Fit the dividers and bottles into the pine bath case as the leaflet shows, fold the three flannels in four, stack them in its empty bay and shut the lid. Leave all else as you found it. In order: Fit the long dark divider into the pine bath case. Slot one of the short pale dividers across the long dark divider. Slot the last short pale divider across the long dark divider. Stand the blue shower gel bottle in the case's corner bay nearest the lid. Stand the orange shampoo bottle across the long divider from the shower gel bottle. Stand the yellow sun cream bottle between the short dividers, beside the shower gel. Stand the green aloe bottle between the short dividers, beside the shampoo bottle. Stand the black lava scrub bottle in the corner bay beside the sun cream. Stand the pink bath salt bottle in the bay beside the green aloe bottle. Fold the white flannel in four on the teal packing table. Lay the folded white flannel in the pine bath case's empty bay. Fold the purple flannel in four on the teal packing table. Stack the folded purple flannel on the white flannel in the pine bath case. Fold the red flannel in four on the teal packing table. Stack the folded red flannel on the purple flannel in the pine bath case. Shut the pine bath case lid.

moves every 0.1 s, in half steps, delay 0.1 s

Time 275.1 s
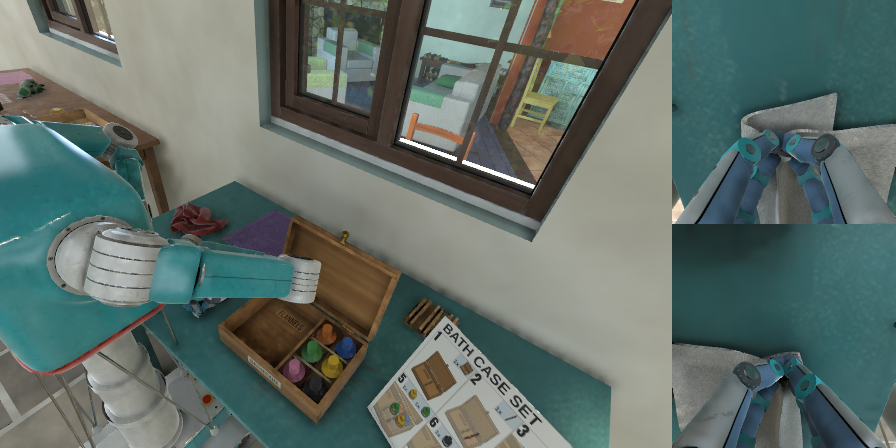C537 R421696392500600500401500484003t500496624i505500627m500512622r486500623e488631368 L375696427500600500483500599005t500505623i505500624m500487622r488500622e338622486

R499478506 L498478504e486504501
R501470507 L501470507e492490506
R501464507 L502464509
R502460512 L502460512
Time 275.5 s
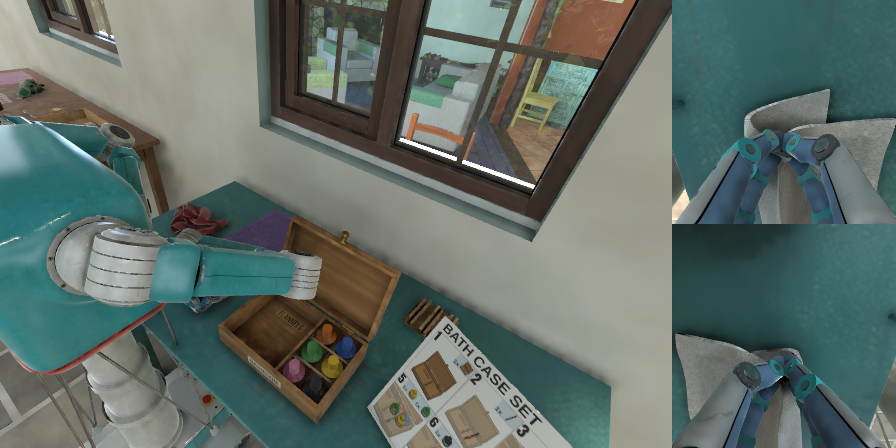C537 R421691394500600500401500484003t500496624i505500627m500512622r486500623e489629370 L375691428500600500483500599005t500505623i505500624m500487622r488500622e336622487

R502458512 L502458512
R500456510497500500500 L500456510498500501500
R499456508494500502500 L499454508495500504500
R498456507491500508500 L498456507489500509500
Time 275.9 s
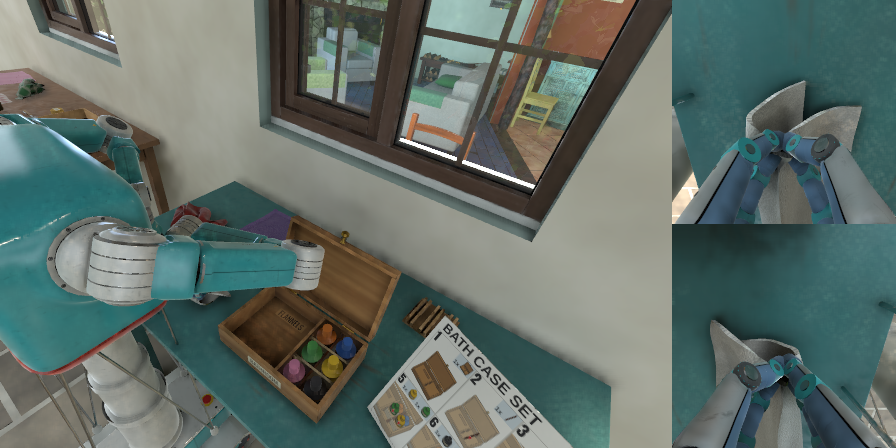C537 R421683396500600499401500484003t500496624i505500627m500512622r486500623e490624373 L376683430500600499483501599005t500505623i505500624m500487622r488500622e335616489

R497456505485500513500 L497456505485500513500
R495456504480500514500 L495456504481500515500
R494458502479498515500 L493458504479500515500e488468507
R493466501480500516500 L493466501479500515500
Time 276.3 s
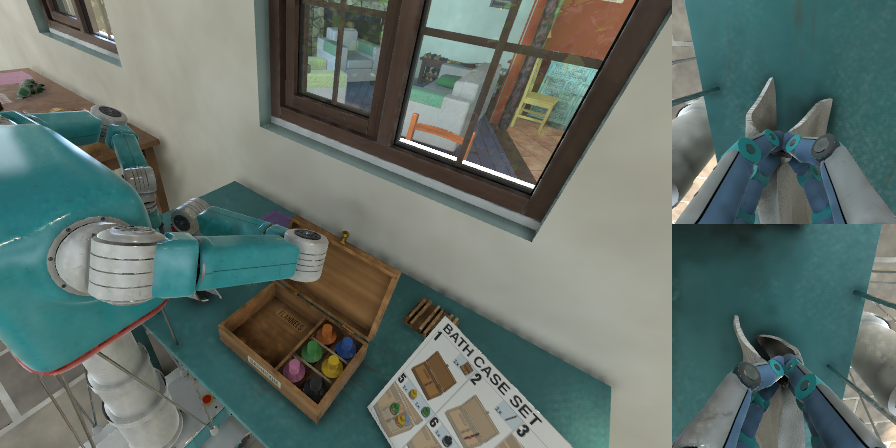C537 R420674397492599489402491485003t500496624i505500627m500512623r486500622e491619375 L375674431491599489483509598005t500505623i505500624m500487622r488500622e333609492

R494474499478500518500 L494476499477500516500
R496486498478500518500 L496486498477500516500
R496496498477500516500 L496494498477500516500i470500473
R495500497477500516500 L495500497478500518500
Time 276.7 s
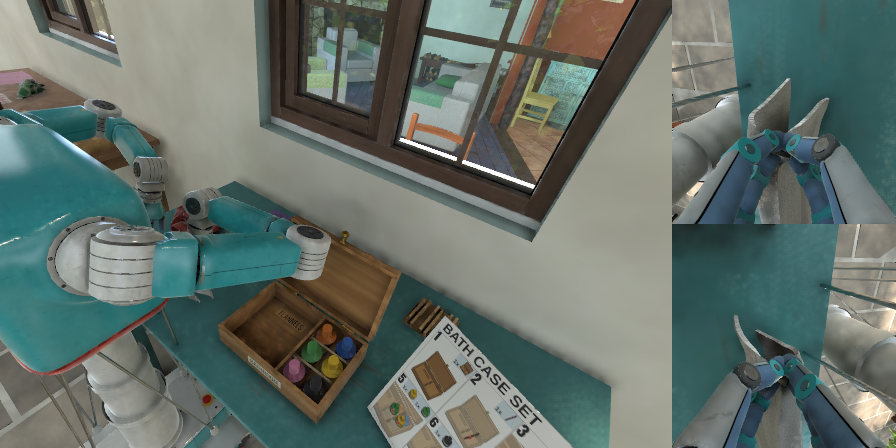C537 R419668397480594473404476487003t500496624i505500627m500512623r486500622e492618374 L374668431480594473481524595005t500505623i505500624m500487622r488500622e330606493

R496502495477500516500 L495502497478500518500
R496502495478500518500 L496502495478500518500
R496502495480500516500 L496502495477500516500m500528480
R497502497479500515500 L495502497479500515500
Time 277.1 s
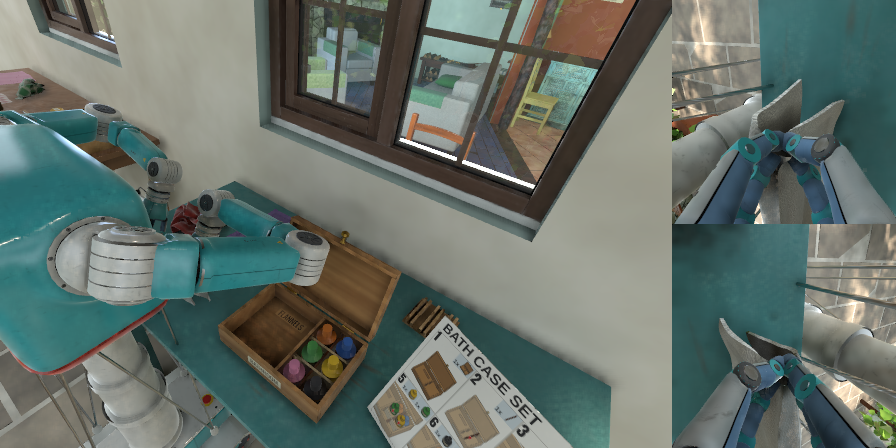C537 R418669396469585458408462492002t500496624i505500627m500512623r486500622e491621373 L373669430468585458477536590005t500505623i505500624m500487622r488500622e330609492

R497502497480500514500 L495502497480500514500
R497500497485500513500r530500479 L496502498485500513500
R497500497488500510500 L497500497489500509500
R497500497491500505500 L497500497492500506500
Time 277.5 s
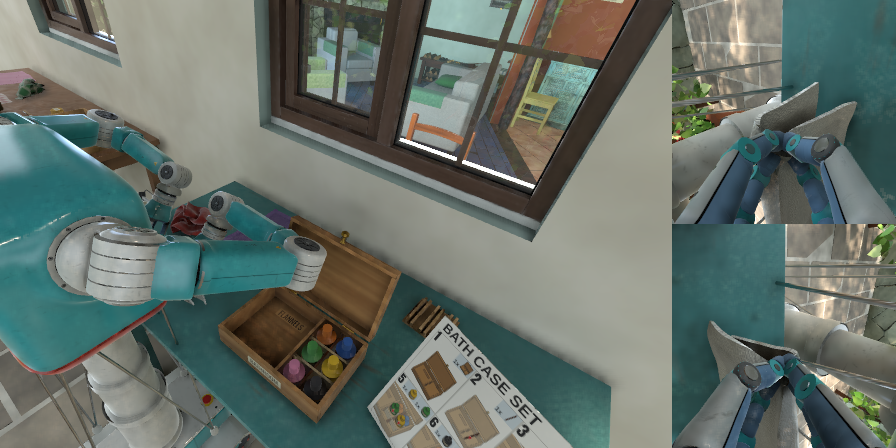C537 R417669396460575447412452499002t500496624i505500627m500512623r487500622e490625373 L372669430460574446473547584005t500505623i505500624m500487622r488500622e330613491

R497498497494500502500 L497500497495500504500
hold
hold
L499498498500500500500
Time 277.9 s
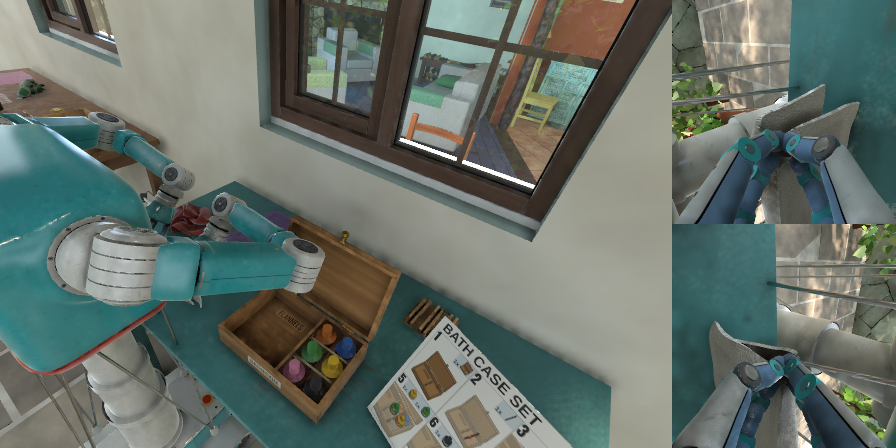C537 R417669395458571443414450501002t500496624i505500627m500512623r487500622e489626373 L371670429458571443471549582005t500505623i505500624m500487622r488500622e330615491

hold
hold
hold
hold
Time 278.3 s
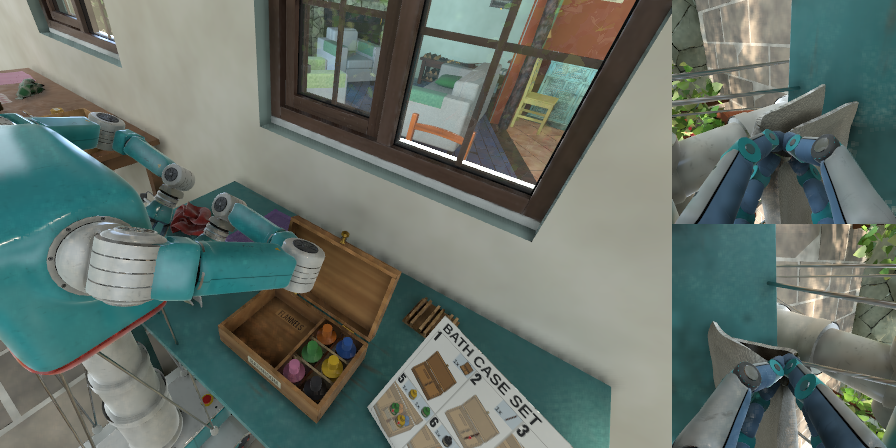C537 R417669395458571443414450501002t500496624i505500627m500512623r487500622e489626373 L371670429458571443471549582005t500505623i505500624m500487622r488500622e330615491

hold
hold
hold
hold
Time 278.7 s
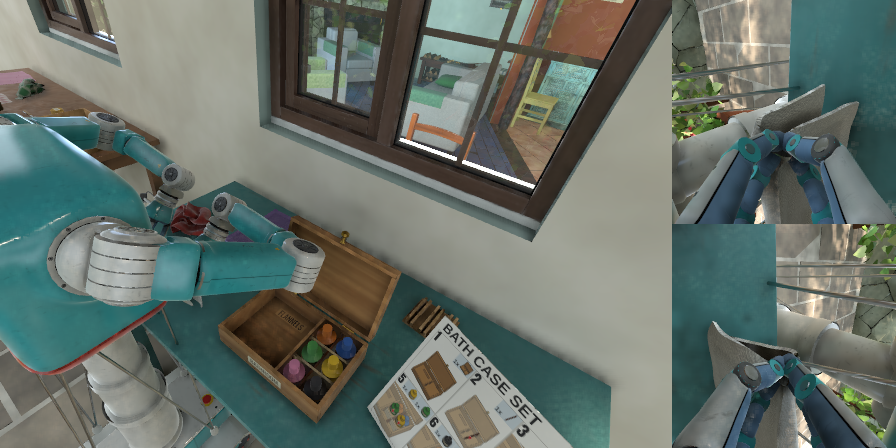C537 R417669395458571443414450501002t500496624i505500627m500512623r487500622e489626373 L371670429458571443471549582005t500505623i505500624m500487622r488500622e330615491

hold
hold
hold
hold
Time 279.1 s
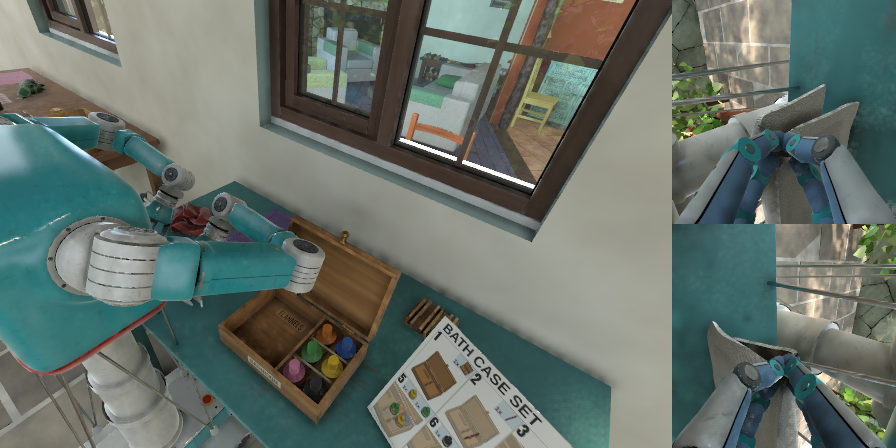C537 R417669395458571443414450501002t500496624i505500627m500512623r487500622e489626373 L371670429458571443471549582005t500505623i505500624m500487622r488500622e330615491

hold
hold
R500500500 L498498501498500501500
R501504502498500501500 L500502503
R503508503497500503500 L504508505497500503500
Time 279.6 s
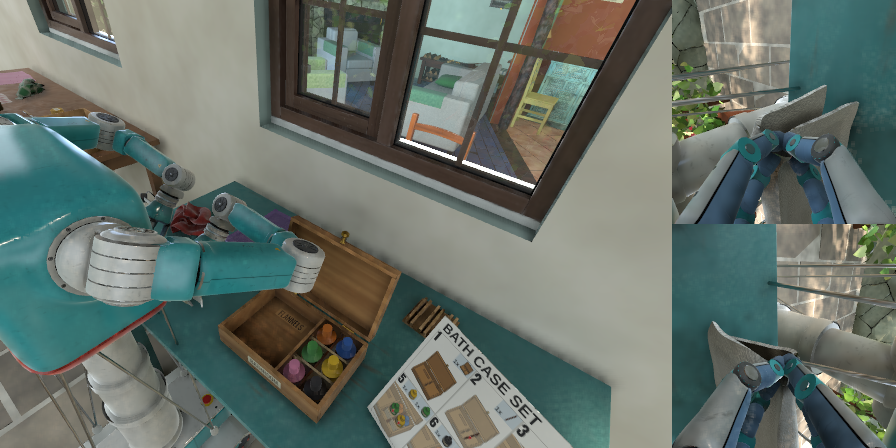C537 R417670395458571443414450501002t500496624i505500627m500512623r487500622e489626373 L371670430458570443471550582005t500505623i505500624m500487622r488500622e330615491

R507512505495500504500 L505512506495500504500
R509516508494500505500 L505516509494500505500r529500479
R510520512492500506500 L506518513492500506500
R511522514492500506500 L510520515492500506500
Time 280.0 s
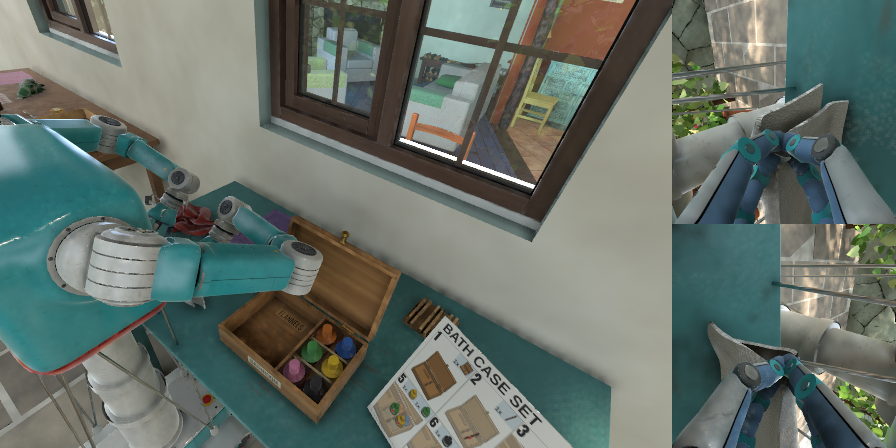C537 R418673397456567440415447503002t500496624i505500627m500512623r487500622e488628373 L373673431456567440470552580005t500505623i505500624m500487622r488500622e331617490

R513522515494500505500 L512522518494500505500
R515520519494498505500 L514520520494500505500
R516518520494498505500 L514518520494500505500
R516518520495500504500 L513518523494500505500
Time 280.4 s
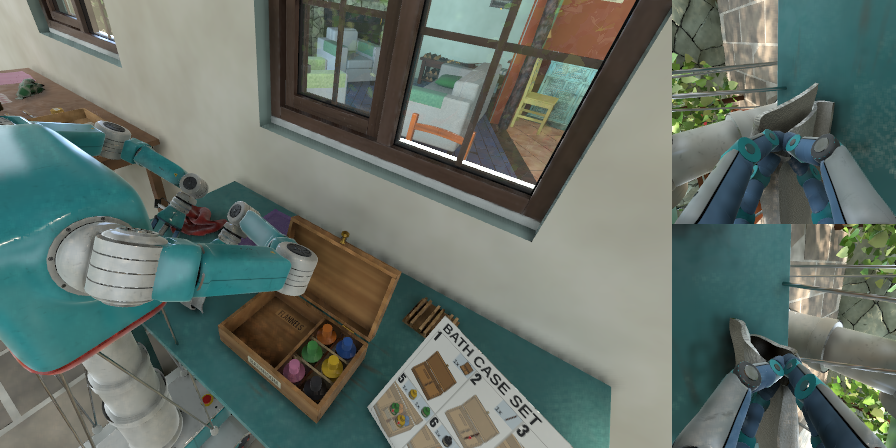C537 R421678401453562437418443505002t500496624i505500627m500512623r487500622e485630374 L376678435453561436467555577005t500505623i505500624m500487622r488500622e334620488

R516518520495500504500 L515518521495500504500
R516518520494500502500 L515518521495500504500
R515516519494500502500 L515518521495500504500
R514518520495500504500 L515518521497500503500
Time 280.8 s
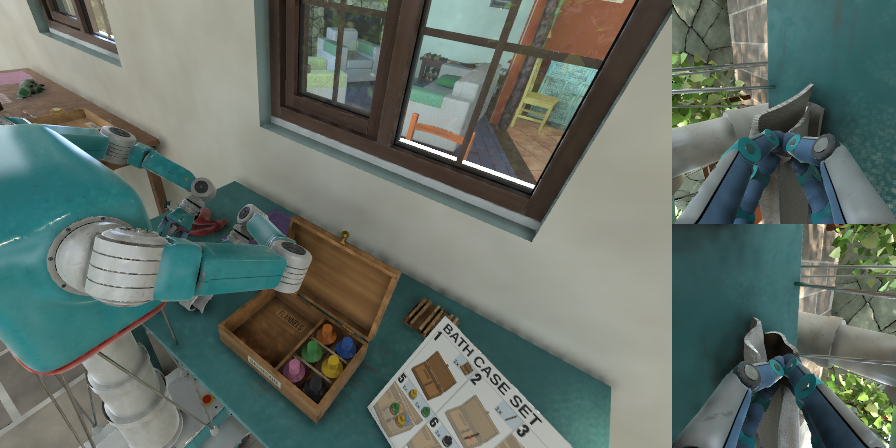C537 R425682406452558434419442508002t500496624i505500627m500512623r487500622e482632377 L379682440451557434465557574005t500505623i505500624m500487622r488500622e338623486

R516518520497500503500 L514516520497500503500
R516518520498500501500 L514516520
R516518520498500501500 L512518521498500501500
R514518520498500501500 L514518520498500501500
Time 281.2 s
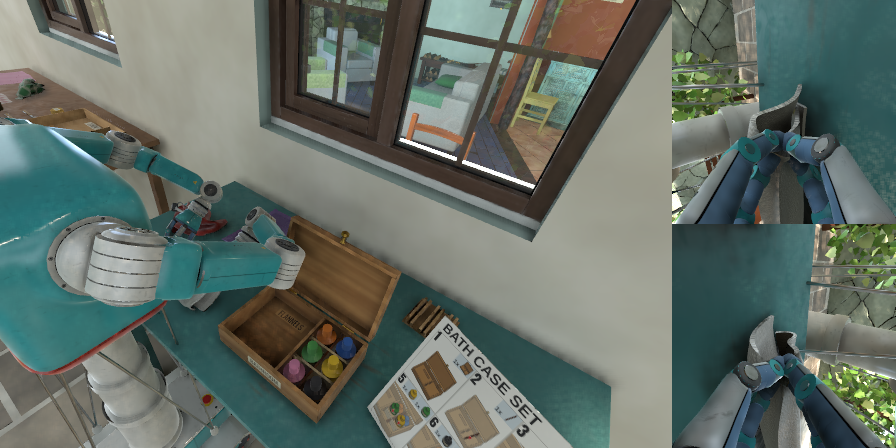C537 R428686410450555433421440510002t500496624i505500627m500512623r487500622e478633381 L383686445451555432464558573005t500505623i505500624m500487622r488500622e342626483

R515518519498500501500 L514518520
R515518519 L514518520500500503500
R514516517498500501500 L512516518
R510512512 L510512515
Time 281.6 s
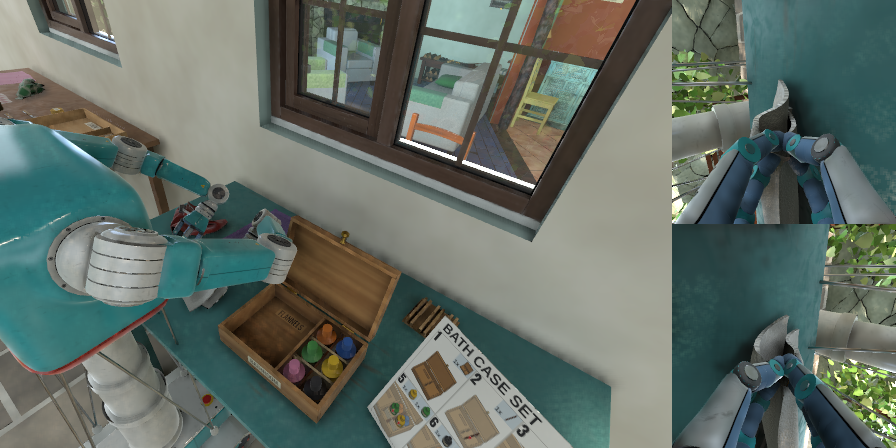C537 R431691415449554432421439510002t500496624i505500627m500512623r487500622e473634385 L386690449450553431463559572005t500505623i505500624m500487622r488500622e348628480

R508510509 L506508511500502500500
R506506508 L504506507
R504502505 L502502506
R503500500 L501500502
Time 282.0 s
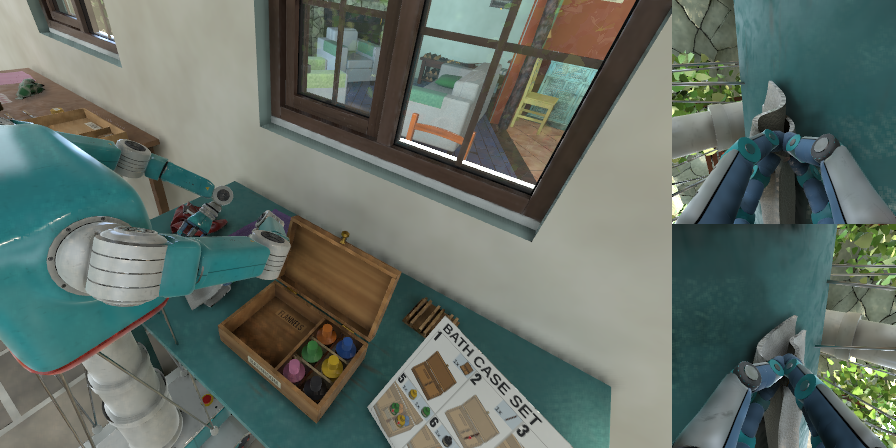C537 R433693417449553432422439511002t500496624i505500627m500512623r487500622e469634388 L388693451449553432464559572005t500505623i505500624m500487622r488500622e352629477

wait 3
Rt500521485i465500474m500474481r527500482 Lt500482487i474500477m500525483r526500482
Rt500505493i483500487m500488491r513500492 Lt500496495i490500490m500512493r513500492
Rt500488499i508500496m500505499r496500500 Lt500512500i511500498m500496500r495500500
Rt500484500i519500496m500512501r490500501 Lt500514500i518500499m500489501r489500501
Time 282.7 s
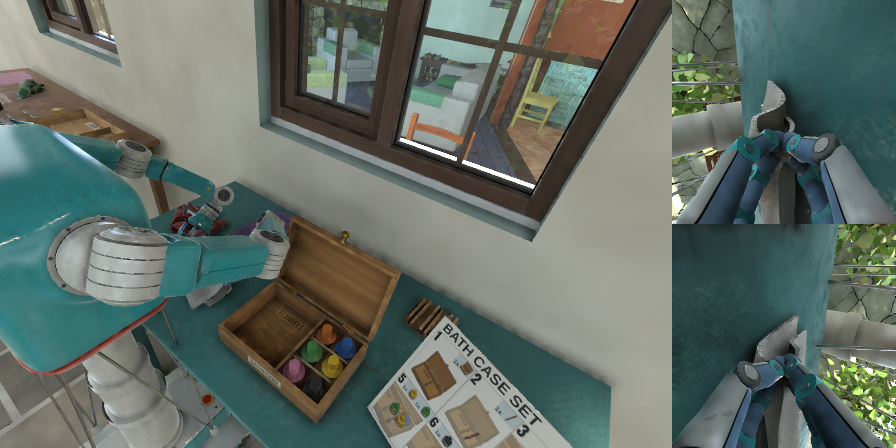C537 R433693417449553432422439511003t500495624i505500627m500512623r486500622e468634388 L388693452449553432464559572005t500505622i505500624m500487622r487500622e352629476

Rt500481500i523500497m500513501r489500501 Lt500518501i520500500m500489501r487500501
Rt500485500i520500497m500511501r490500501 Lt500512501m500490501r489500501
Rt500494500i509500500m500505501r496500501 Lt500506501i506500501m500496501r495500501
Ri501500500m500501500 Lm500500501r499500501
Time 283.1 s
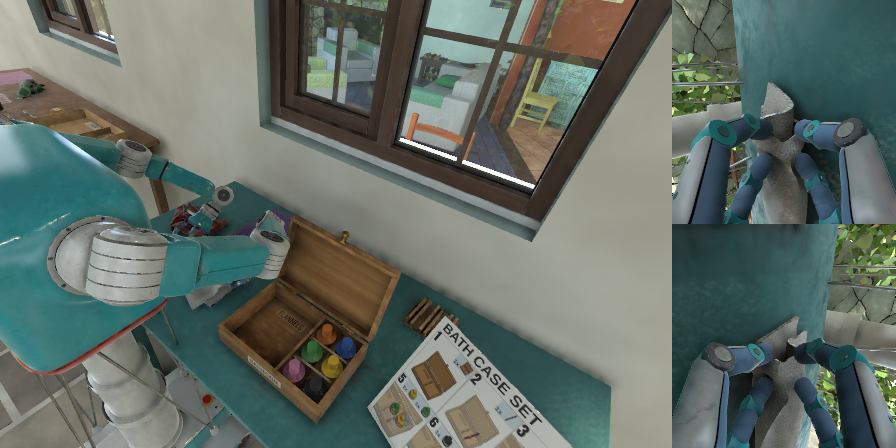C537 R433693417449553432422439511033t500477623i523500623m500523623r477500623e468634388 L388693452449553432464559573033t500523623i523500622m500476623r477500623e352629477

Rt500501500i499500500m500498499r503500499 Lm500501500r501500500
Rt500509497i489500496m500487495r513500495 Li499500500
Rt500514494i481500492m500479491r521500490
Ri483500493m500482492r518500492
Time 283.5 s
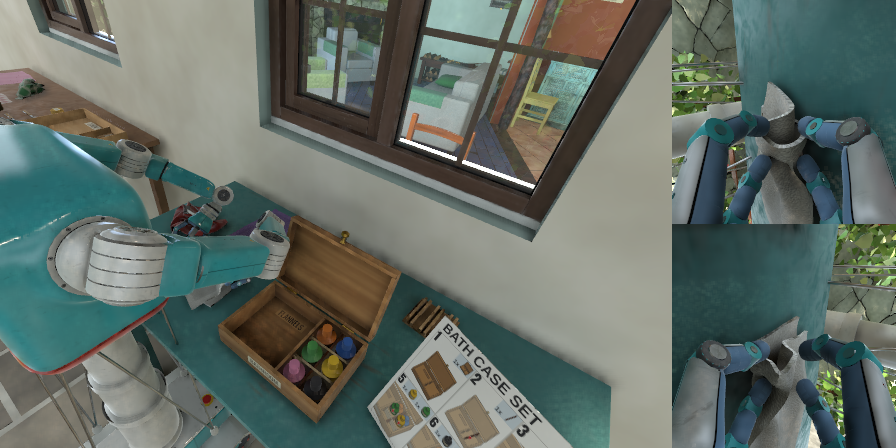C537 R433693417449553432422439511032t500477623i524500622m500522622r478500622e468634388 L388693452449553432464559572035t500524623i525500623m500476623r476500623e352629477

Rt500506498i492500498m500492497r509500497
Rt500500502i501500502m500498501r501500501
R500496500502500499500t500498502i504500503m500500502r499500502 L500496500502500499500
R498494501505500496500t500498502i505500503m500501502r499500502 L501494502505500496500
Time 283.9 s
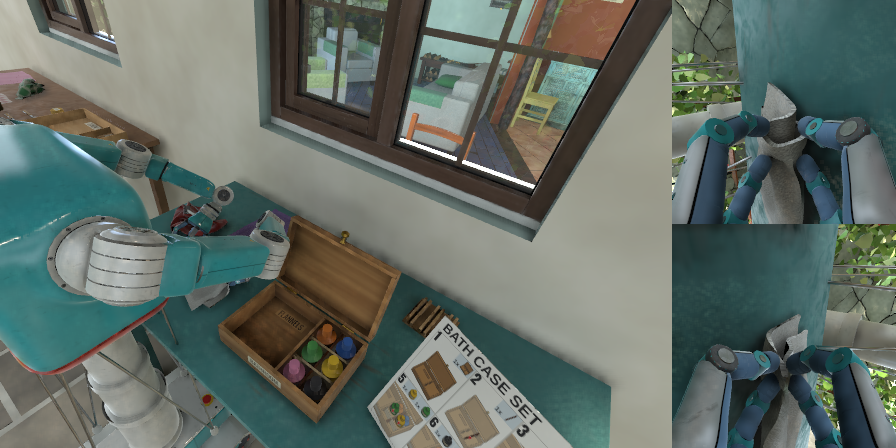C537 R433693417449553432422439511014t500486620i512500618m500513619r488500619e468634388 L388693452449553432464559572035t500524623i524500623m500476623r476500623e352629477

R501492504508500494500r499500501 L501492504509500492500
R502490506512500490500t500499501i503500502m500501501r499500501 L502490506512500490500
R502486509517500486500t500499501i502500502r499500501 L504486507517500486500
R500484510520500484500t500499501i502500501m500501501r499500501e532476489 L506484508522500482500
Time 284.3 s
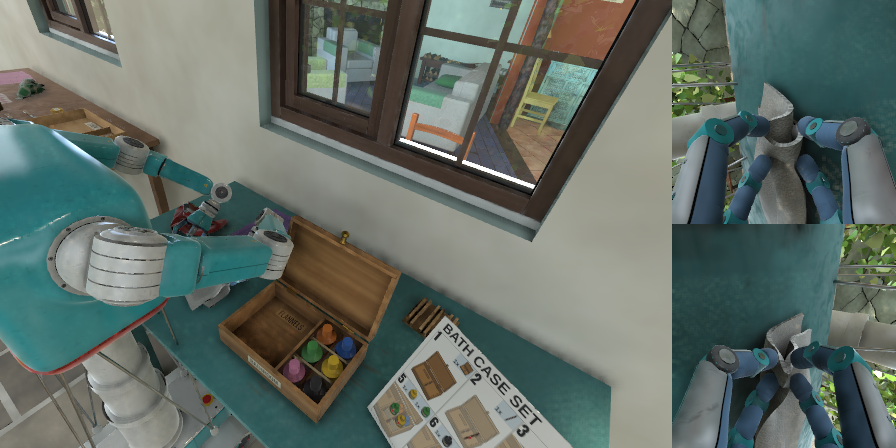C537 R434692418452559435419442507018t500484622i517500621m500515622r486500621e471633387 L388692453452559435466556576035t500524623i524500623m500476623r476500623e350627479

R500482510522500482500r499500501e534472488 L503480510526500481500
R499478508525500483500e535472487 L500478510526498481500
R499474506526500481500 L498472510525500480500
R498472501526500481500 L495468507526500479500
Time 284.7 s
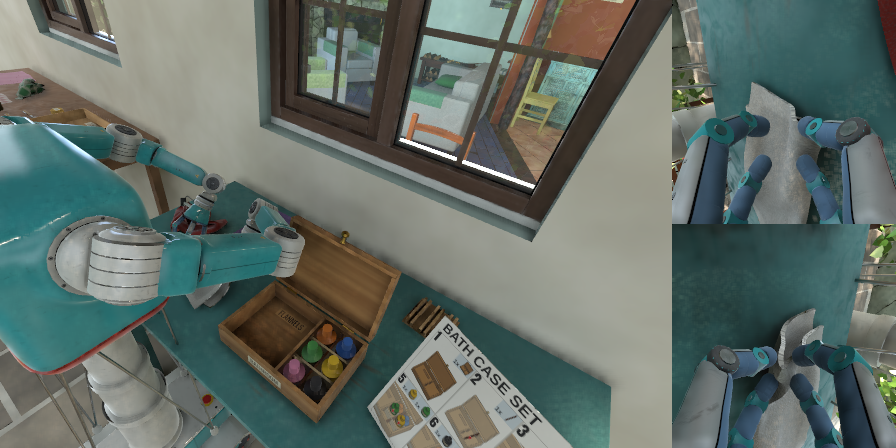C537 R434689421461574446412452499020t500483623i518500622m500516623r484500623e479627384 L389689455461575447473546585035t500524623i524500623m500476623r476500623e343620486

R498470501525500483500 L492466506528500480500
R497468500523500481500t500493501i505500501m500508501r492500501 L489466506526500481500
R497468497522500482500 L487466506523500484500
R497478497515500490500r493500500 L490478503514500489500
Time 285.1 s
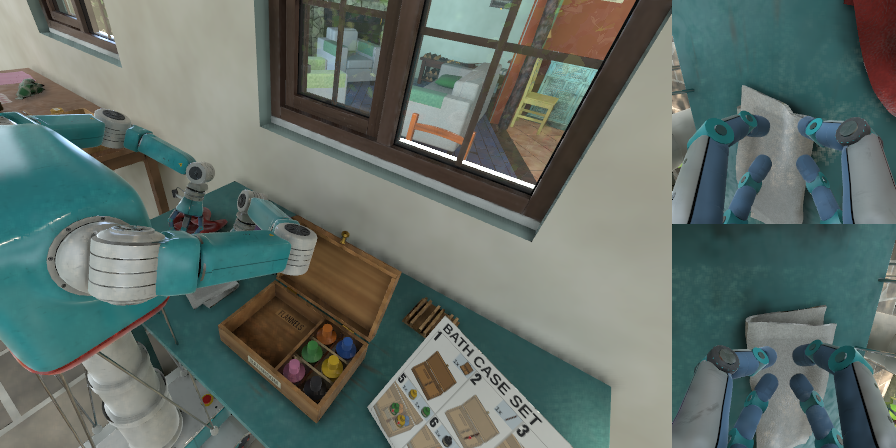C537 R434684422472588461406466491022t500482623i519500622m500517623r483500623e485621381 L388683457474589463479532593035t500524623i524500623m500476623r476500623e335611491

Rt500498500
hold
R500498500500500500500t500499500i503500500m500502500r498500500 L500498500500500500500t500502500i502500500m500498500r497500500 B500500500
R497496497502498499500t500496500i505500500m500504500r496500500 L497496497502502499500t500504500i503500500m500496500r496500500
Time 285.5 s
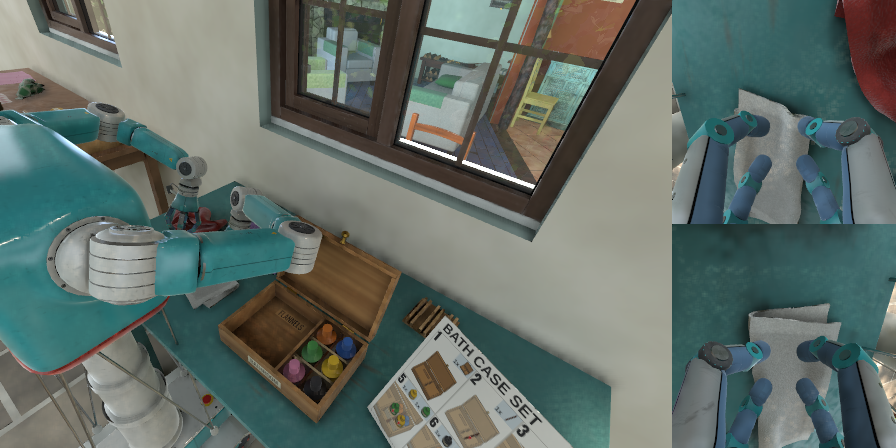C537 R434682422476591467405471489034t500476623i523500623m500524624r476500623e487619380 L387681458478593469480527594035t500524623i524500623m500476623r476500623e332608492

R496496495502496499500 L496496495502504499500
R495496494504494499500 L496496495502510496500
R492494494509490498500 L493494495505516493500m500499500
R490492490512484496500 L492492494505522491500i501500500
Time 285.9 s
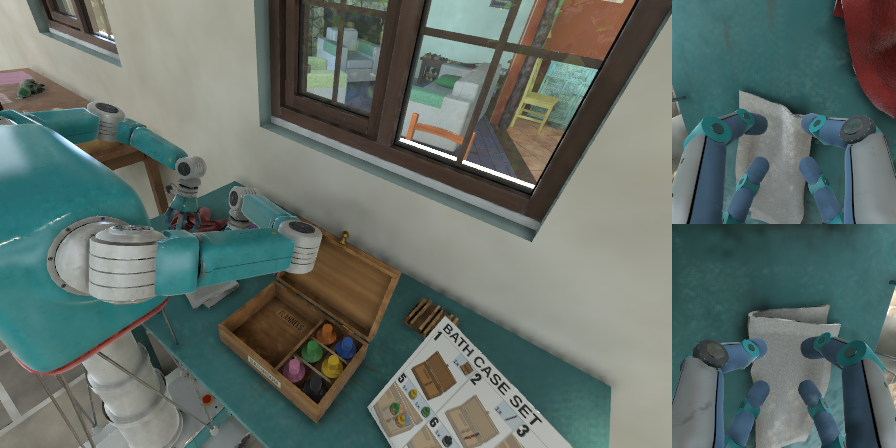C537 R434681421477592468405472486041t500473623i527500623m500527624r473500623e487619380 L387680458479593471484526595042t500528623i527500623m500472623r472500623e332608492

R488490489513480494500 L490492490507528489500
R487490487515478496500 L488492489508530488500
R486490486516476495500 L487490487509532485500
R486490486516476495500 L487490487509534485500
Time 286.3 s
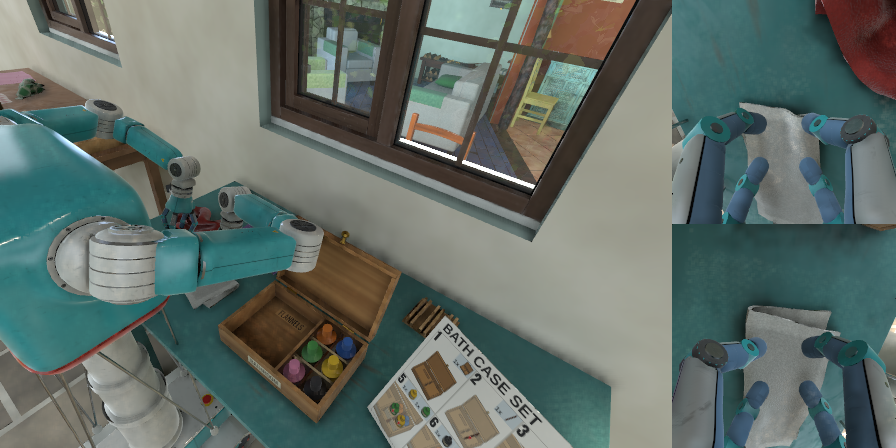C537 R432680419484595475407477470042t500472623i528500623m500528624r473500623e488618380 L385679456481596480505522598042t500528623i528500623m500472623r472500623e330606493

R486488486516476495500 L486490489509536485500
R486490486516476495500 L487490490509534485500
R485490484516476495500 L487490490510534487500
R485490484515476493500 L487492487510534487500
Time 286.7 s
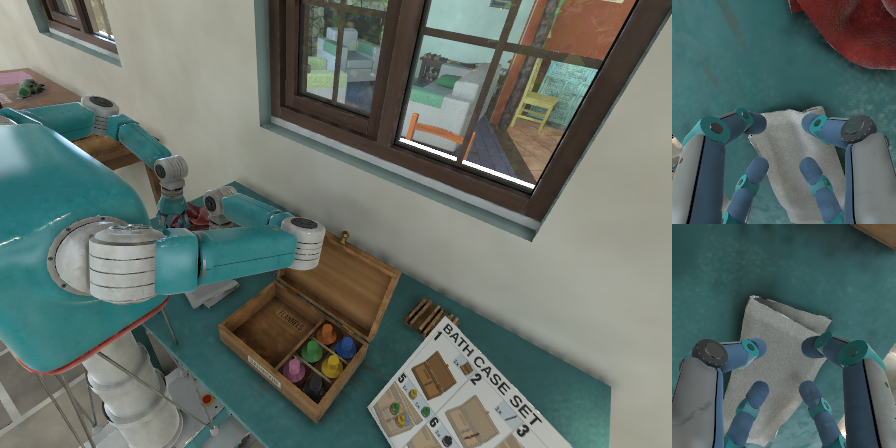C537 R429678417492598484414485452042t500472623i528500623m500528624r473500623e489616379 L382678454488599490531513594042t500528623i528500623m500472623r472500623e328604494

R486492486515476493500 L487494487507534487500
R484494487515474496500 L490496488506536488500
R484496487512474498500 L491498486505536491500
R486500486509474498500 L493502485505536493500
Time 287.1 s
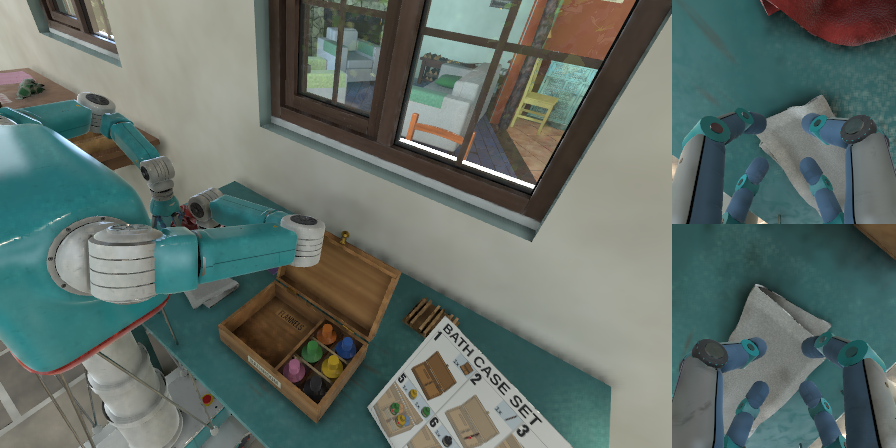C537 R426677414498600495424495435042t500472623i528500623m500528624r473500623e489614380 L380677452497600497555504583042t500528623i528500623m500472623r472500623e325602494

R486504486506472498500 L494504487502536496500
R483506485504470499500 L496506485502538499500e513494500
R481506487502470499500 L497508484500538500500
R484508487502472499500 L498510481500538500500
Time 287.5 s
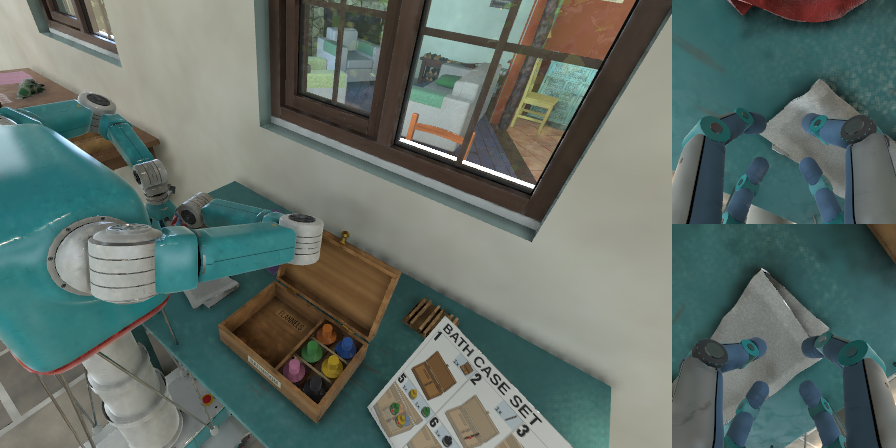C537 R423678412499600499439499421042t500472623i528500623m500528624r473500623e488614381 L379678450500600500576500565042t500528623i528500623m500472623r472500623e326602494

R484508487502472499500 L497510484500538500500
R483508485500470500500 L497508484500538500500
R483510485500470500500 L497508484500538500500
R484510487500470500500 L496508483500538500500
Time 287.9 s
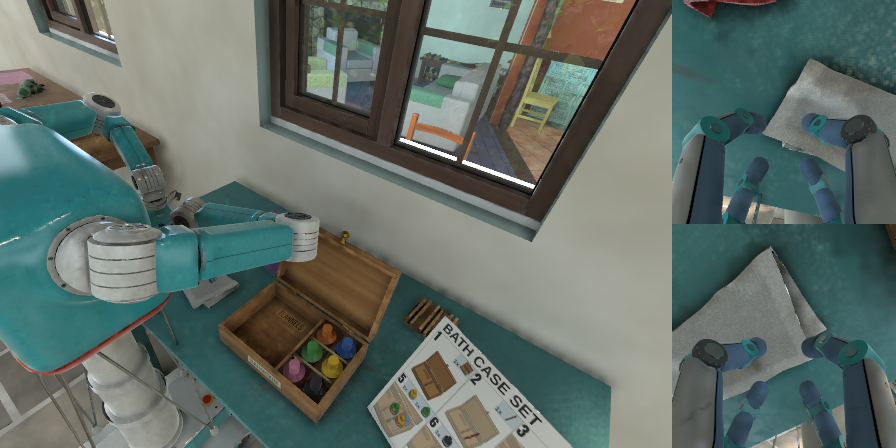C537 R420681409500600500457500410042t500472623i528500623m500528624r473500623e486615383 L379681446500600500591500541042t500528623i528500623m500472623r472500623e329603494

R484510487500470500500 L497508484500538500500
R484508487500472500500 L497510484500536500500
R484508487500474500500 L499510486500534500500e520496496
R487508490501476502500 L499506486500530500500e519494498
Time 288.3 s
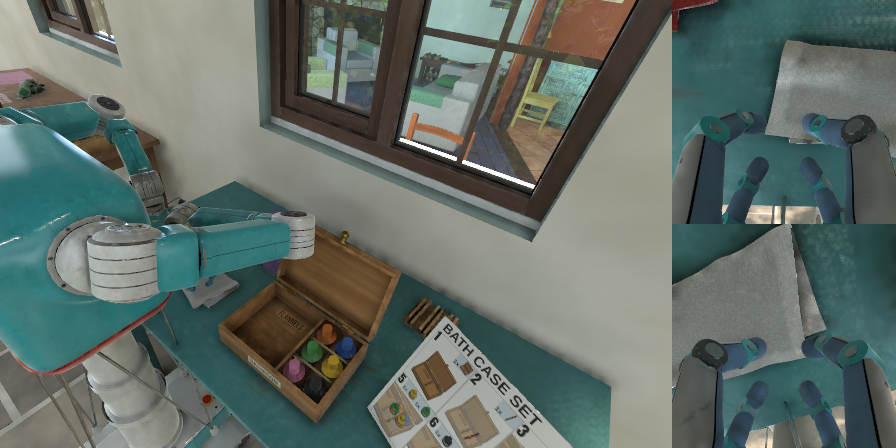C537 R416683406500600500478500402042t500472623i528500623m500528624r473500623e484615385 L378683443500600500599500514042t500528623i528500623m500472623r472500623e332604493

R491506492500482500500 L498504488500524500500e512500498
R492502494500488500500 L499502493500516500500
R495500497500492500500 L499500496500508500500
L499498498500504500500
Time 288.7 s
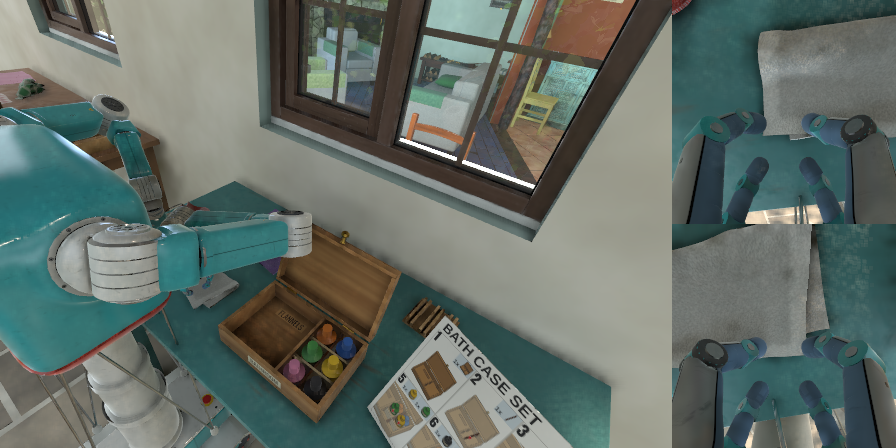C537 R414685405500600500492500400042t500472623i528500623m500528624r473500623e483616387 L378685441500600500600500496042t500528623i528500623m500472623r472500623e335603492

R499498498 L499498498
L499498498
hold
hold
Lt500504501i507500502m500496501r493500502
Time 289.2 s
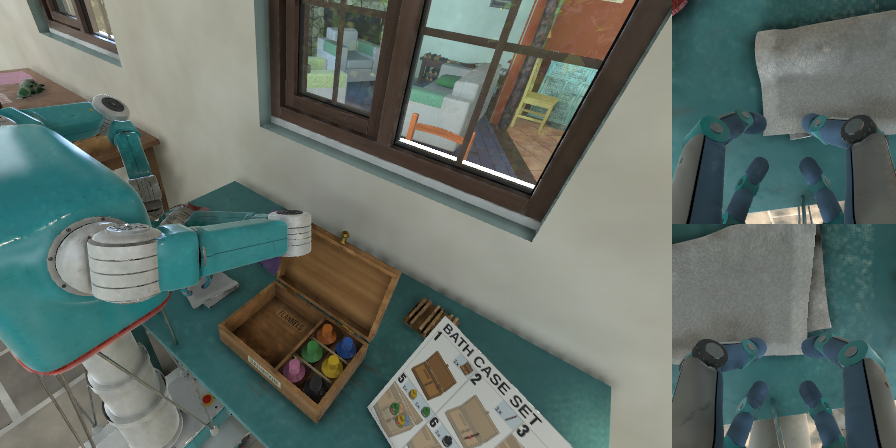C537 R414685405500600500494500400042t500472623i528500623m500528624r473500623e483616387 L378685441500600500600500494042t500528623i528500623m500472623r472500623e335603492

Lt500517504i522500504m500482504r480500504
Lt500530503i545500499m500468503r454500499
Lt500536500i560500485m500462500r440500485
Lt500529496m500469496r452500483
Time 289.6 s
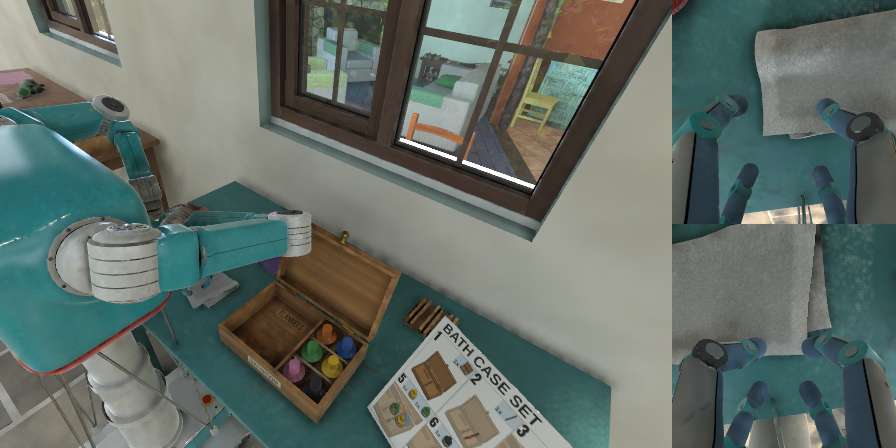C537 R414685405500600500494500400042t500472623i528500623m500528624r473500623e483616387 L378685441500600500600500494084t500549627i556500627m500452627r444500627e335603492

Lt500517496m500482496
Lt500508497i512500491r487500491
Li506500495
hold
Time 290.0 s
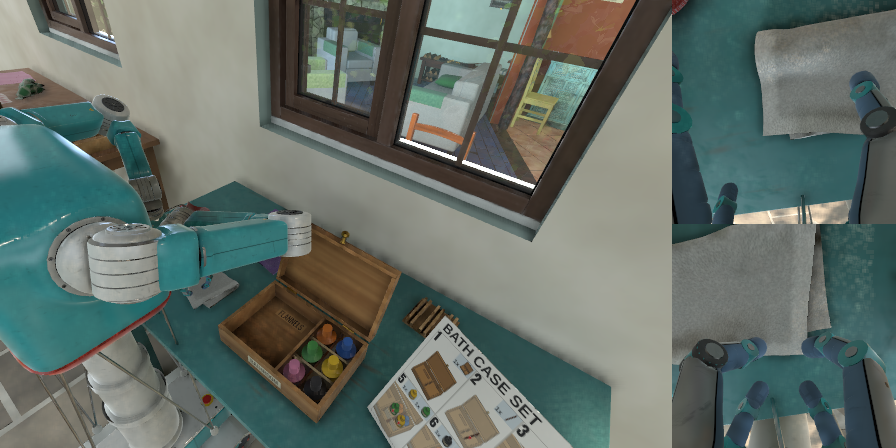C537 R414685405500600500494500400042t500472623i528500623m500528624r473500623e483616387 L378685441500600500600500494126t500572623i594500610m500428624r406500610e335603492

Rt500498500i504500501m500502500r496500501
Rt500487503i516500503m500513503r484500503
Rt500472504i539500502m500529503r456500500
Rt500464501i557500490m500536501r446500492
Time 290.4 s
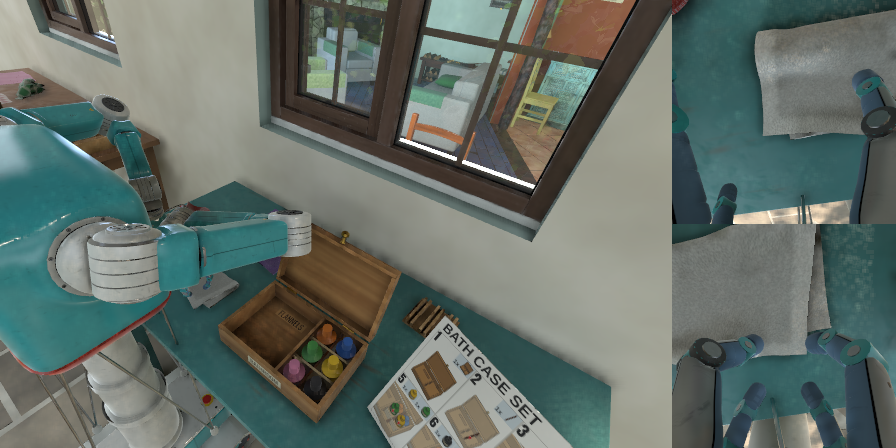C537 R414685405500600500494500400055t500466625i536500625m500534625r465500625e483616387 L378685441500600500600500494126t500573623i596500608m500428623r404500609e335603492

Rt500469498i548500487m500534497r451500486
Rt500481496i529500487r468500484
Rt500489497i512500493r483500489
Ri510500493r490500493
